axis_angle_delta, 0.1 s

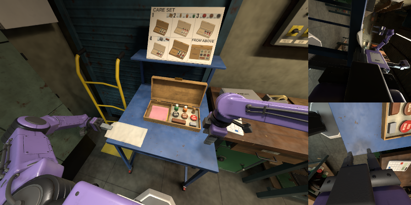R 422 -151 967, 0 0 -100, 100 1 0, 44. L 406 396 827, 2 -100 -4, 1 -4 100, 2. Base. Camera 130 23 1412, 69 20 -69, 27 -96 0

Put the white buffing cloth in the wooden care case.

right position: 0.0 0.0 0.0
left position: 0.0 -0.7 2.0; rotation: 1.00 0.00 -0.06 8.4; gripper: 0.1
base: 0.0 0.0 0.0
